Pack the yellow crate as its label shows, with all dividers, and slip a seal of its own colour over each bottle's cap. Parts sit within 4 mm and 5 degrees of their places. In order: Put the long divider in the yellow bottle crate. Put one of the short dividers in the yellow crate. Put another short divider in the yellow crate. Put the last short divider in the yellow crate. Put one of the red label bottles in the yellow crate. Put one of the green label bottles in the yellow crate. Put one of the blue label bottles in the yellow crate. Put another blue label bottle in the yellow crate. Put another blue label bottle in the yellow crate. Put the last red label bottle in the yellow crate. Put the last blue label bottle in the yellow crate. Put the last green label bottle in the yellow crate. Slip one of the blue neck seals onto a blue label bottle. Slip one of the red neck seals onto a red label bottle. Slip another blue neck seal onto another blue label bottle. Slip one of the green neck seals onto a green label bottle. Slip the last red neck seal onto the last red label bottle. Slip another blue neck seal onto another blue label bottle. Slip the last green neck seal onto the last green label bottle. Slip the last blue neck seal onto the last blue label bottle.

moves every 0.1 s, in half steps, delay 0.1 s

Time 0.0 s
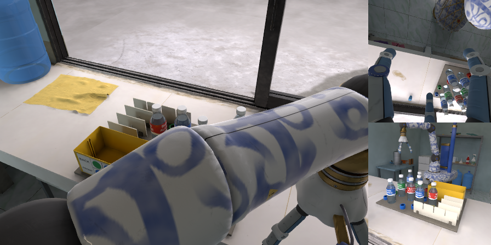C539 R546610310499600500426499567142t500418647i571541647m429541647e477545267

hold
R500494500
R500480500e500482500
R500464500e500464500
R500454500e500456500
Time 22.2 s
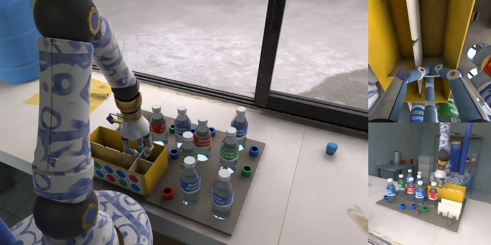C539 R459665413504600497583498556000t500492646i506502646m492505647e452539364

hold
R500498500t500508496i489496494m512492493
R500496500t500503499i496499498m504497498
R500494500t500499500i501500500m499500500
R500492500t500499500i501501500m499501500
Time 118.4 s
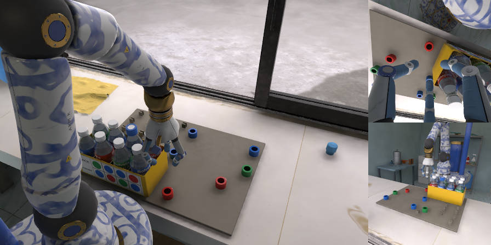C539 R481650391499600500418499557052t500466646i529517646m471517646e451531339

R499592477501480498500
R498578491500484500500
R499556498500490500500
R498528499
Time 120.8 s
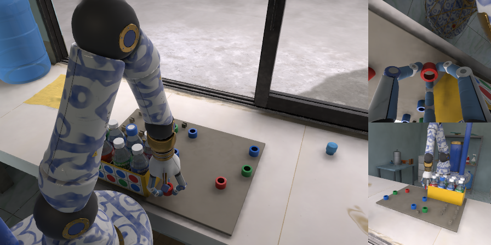C539 R481674386499600500410499544032t500476646i520512646m479512646e470539353

R495402511
R490402520
R488410528499506502500
R486418533499514502500
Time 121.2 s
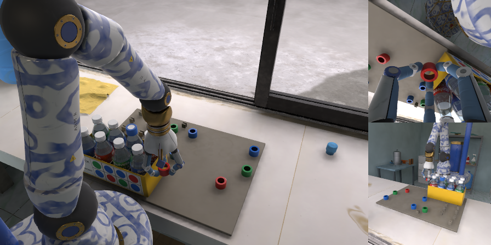C539 R479651390500600500411500545032t500476646i520511646m479512646e450531338

R483428537499524502500
R482438540500530500500
R481448542500534500500
R480454544499536502500
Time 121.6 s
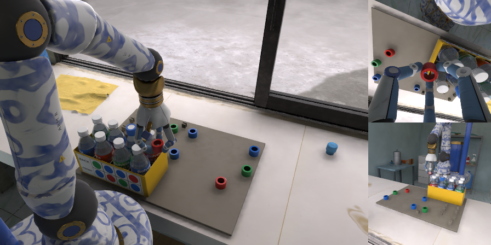C539 R475637398500600500422500563032t500476646i520511646m479512646e444531336

R479458548499534502500
R477466549500532500500
R478482546502528501500
R483496537502522501500
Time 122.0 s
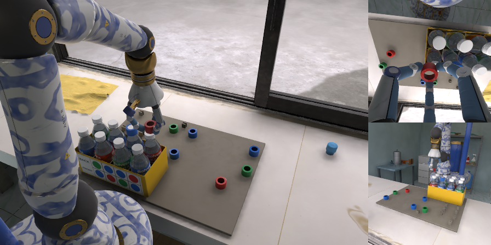C539 R471630407500600500438500578032t500476646i520511646m479512646e446531338

R492502520
hold
hold
R500500500
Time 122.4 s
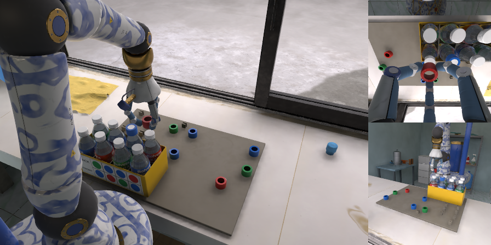C539 R469630411500600500444500583032t500476646i520511646m479512646e449531341

R500502500
R500516500
R498530499
R499532502
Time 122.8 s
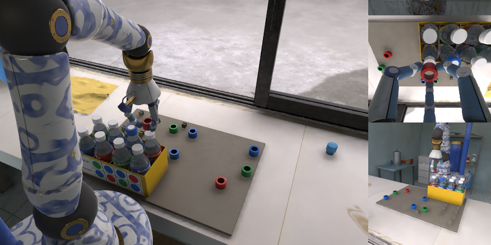C539 R469633411500600500444500583032t500476646i520511646m479512646e449532341

R500530500
R500526500
R500522500500502500500
R500520500
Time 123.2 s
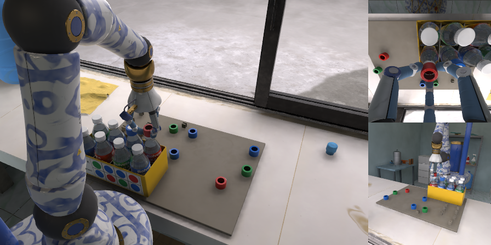C539 R469639411500600500444500583032t500476646i520511646m479512646e453532344

R500518500
R501512498
R501508498
hold
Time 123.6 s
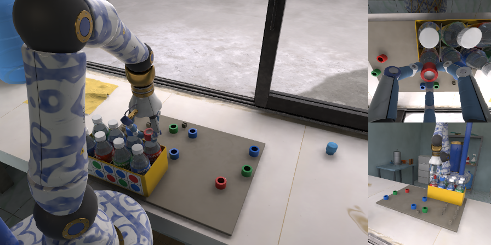C539 R469642411500600500444500583032t500476646i520511646m479512646e455533346

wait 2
R500500500t500504499i496497498m505498498
R500502500t500501500i499500500m501500500
Rt500499500i501500500m499500500
R500494500t500498500i501501500m498501500
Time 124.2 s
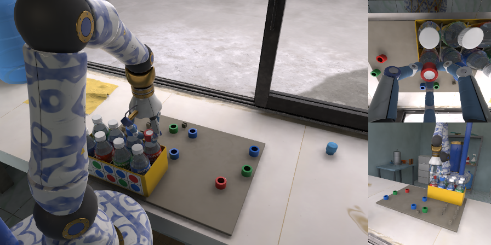C539 R469643411500600500444500583033t500475646i521512646m479512646e455533346

R500476500t500498500i502501500m498501500
R504460501t500497500i502501500m498501500
R524458505500508500500t500493500i507504500m494504500
R549470511499516502500m494504500
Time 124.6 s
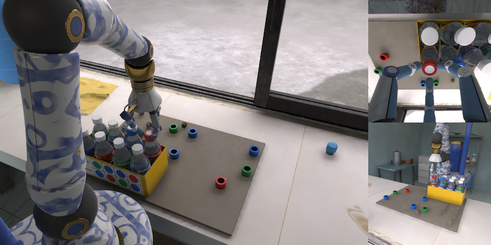C539 R470637411500600500445500583039t500472646i523513646m477513646e453532344

R575488514499522502500
R590504519500526500500t500498500i503502500e560516522
R599514519501528498500
R599520519501530498500m499500500
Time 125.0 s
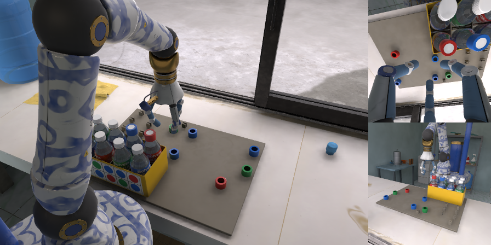C539 R489636415499600500463500593052t500466646i529517646m471517646e464536348

R596526521501532498500
R596528521501532498500
R595530518501532498500
R595532518501534498500
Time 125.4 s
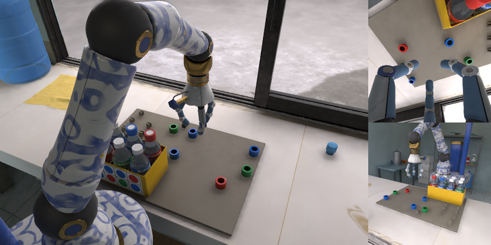C539 R510642420499600500486500599052t500466646i530517646m470517646e477543355

R594536520501534498500
R594538520501532498500
R592540519501532498500
R590544521501532498500
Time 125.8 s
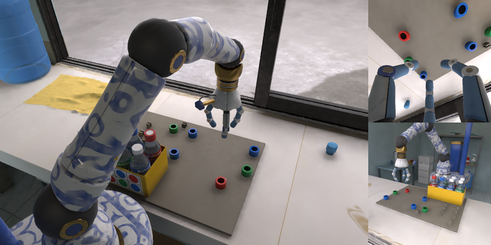C539 R528649423498600499508501600052t500466646i530517646m470517646e487551360

R588550520502532499500
R584554519503530497500
R575558516501528496500
R564562515501526498500
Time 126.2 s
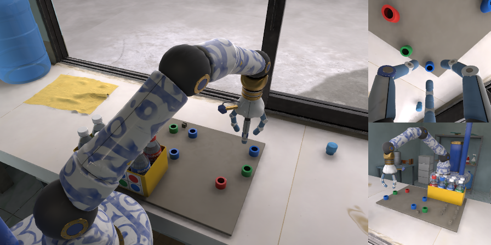C539 R547660427499600500531500595052t500466646i530517646m470517646e498566368

R543558511501520498500
R521546506501514498500
R507524504
R502508501502502499500
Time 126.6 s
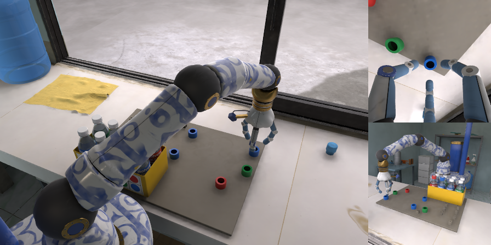C539 R555671429499600500543501590052t500466646i530517646m470517646e503580373

R500500500
hold
hold
hold
R500516500t500504500i496498500m504498500
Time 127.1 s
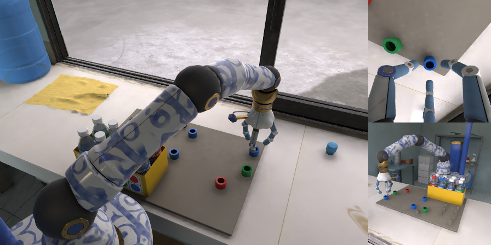C539 R555671429499600501544500590052t500466646i530517646m470517646e503579373

R500534500
R500544500t500504500i496498500m504498500
R500540500t500504500i496498500m504498500
R500526500t500504500i496498500m504498500
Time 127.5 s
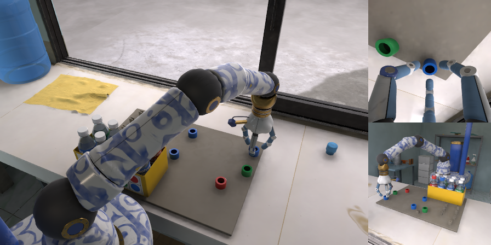C539 R555677429499600501544500590045t500470646i526515646m474515646e504582374

R500514500t500504500i496498500m504498500
Rt500504500i496498500m504498500
Rt500504500i496498500m504498500
Rt500502500i499499500m501499500
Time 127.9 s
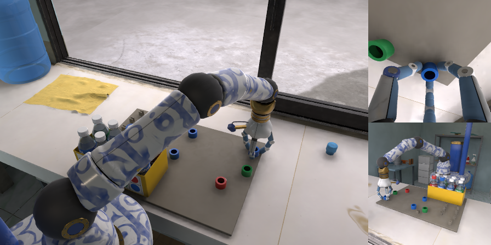C539 R555681429499600501544500590035t500475646i522513647m478513647e505585374

Rt500502499i496497498m504498498
Rt500506497i492495496m508495496
R500496500t500508497i489493495m511493495
R498490499t500508497i490494496m510494496
R492476498
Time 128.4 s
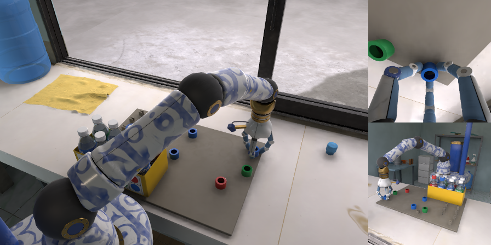C539 R555681429499600501544500590033t500476646i521512646m479512646e505584374

R483460493
R459446484
R434436476
R421434472
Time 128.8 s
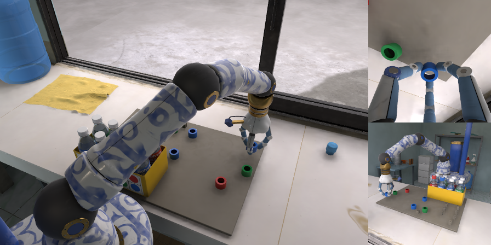C539 R549671427500600501544499590032t500476646i521512646m479512646e499570370

R415440470
R411444469498500501500e447424461
R411446469
R409446469
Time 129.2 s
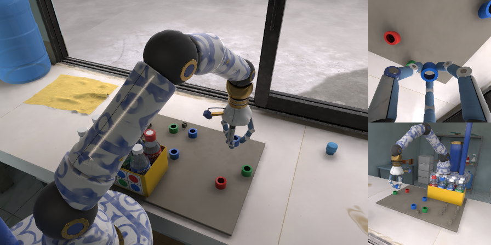C539 R533660421500600501544499590032t500476646i521512646m479512646e490556364

R409448469
R407450468
R407452468
R407452468
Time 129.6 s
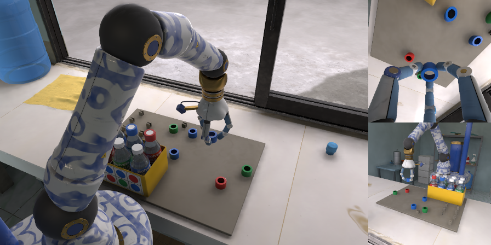C539 R513648414500600501544499590032t500476646i521512646m479512646e476543355

R407452468
R407456468
R405458467
R403458469
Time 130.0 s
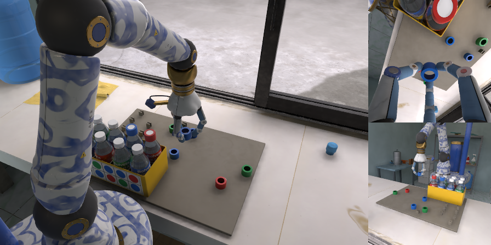C539 R491637406500600500544499590032t500476646i521512646m479512646e454532343

R403462467
R407468468
R411474469
R430490477
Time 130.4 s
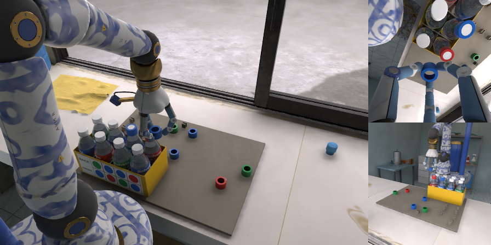C539 R470630399501600500544499590032t500476646i521512646m479512646e437530331

R452506486
R477508493
R492502498
hold
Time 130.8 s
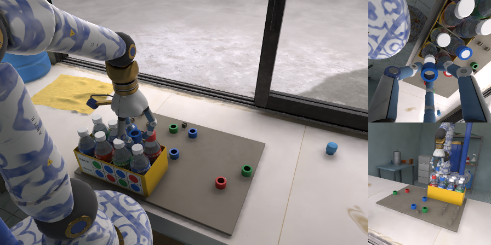C539 R462630396500600500544500590032t500476646i521512646m479512646e434530329

hold
hold
hold
R500516500
R502532501499500502500
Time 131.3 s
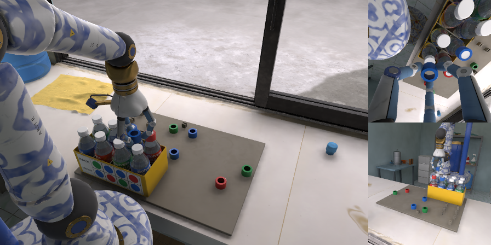C539 R462630396500600500544500590032t500476646i521512646m479512646e434530329

R502536501
R502532501499500502500
R500526500
R498522499
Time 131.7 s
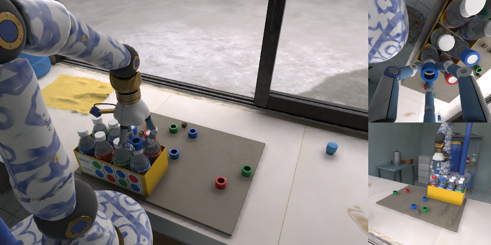C539 R462638396498600499543502590032t500476646i521512646m479512646e438530332

R498520499
R500516500
R502512501
R500508500
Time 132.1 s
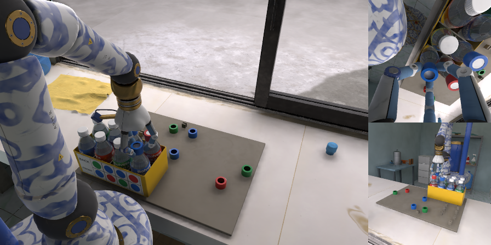C539 R462642396498600499544502590032t500476646i521512646m479512646e440530335

R500504500
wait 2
R501500498t500506497i493496497m507496497
R501502498t500502499i498499499m502498499
R500500500t500499500i501500500m499500500
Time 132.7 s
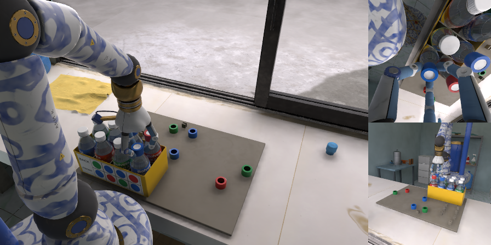C539 R462643396498600499543501590032t500475646i521512646m479512646e441530335

R500494500t500499500i501501500m499501500
R500474500t500498500i501501500m499501500
R506456502t500498500i502501500m498501500
R530460503t500494500i505503500m495503500
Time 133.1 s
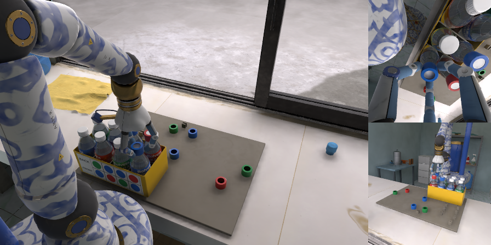C539 R462641396498600499543501590036t500474646i522513646m478513646e440530334

R558472507t500493500i506503500m493504500
R584492511i505503500
R600508513
R605520513i502501500
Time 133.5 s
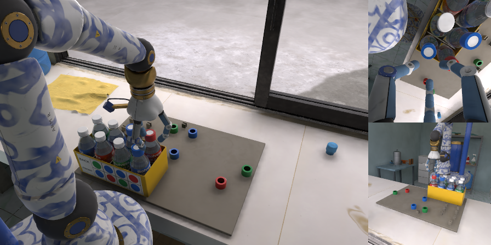C539 R473634397498600499543502590049t500467646i528516646m472516646e443530335

R607526513
R607530513501500496500
R605534513
R603538512
